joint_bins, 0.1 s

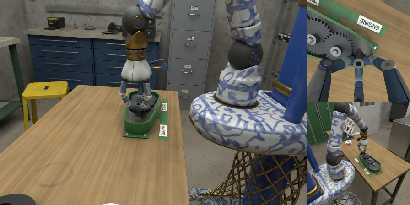R joints -14 18 -1 120 -1 45 -60, 423 77 92, -4 -3 -100, 28 96 -4, 17, tips 0 -18 146, 15 9 146, -12 7 145. Torso joints 527. Base. Camera 442 724 387, -10 -91 -40, -99 9 5

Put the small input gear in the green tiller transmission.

126 129 126 128 130 127 139 4 128 128 128 128 128 128 128 128 128 128 128 128 128
